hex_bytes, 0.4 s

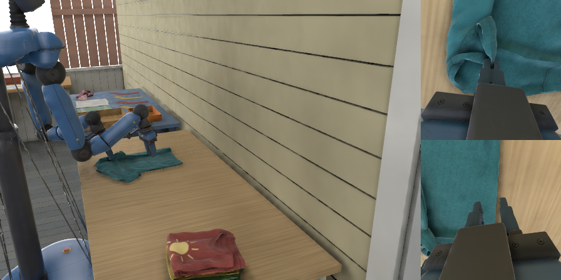R -309 662 1737, 13 98 13, 61 2 -79, 32. L -533 700 1805, 27 96 12, 49 -3 -87, 4. Base. Camera 753, -1 33 95, 100 3 0

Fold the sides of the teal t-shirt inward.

8247C08088077FD7DAA908017CE7FA80D8017DEFBB8008007E6
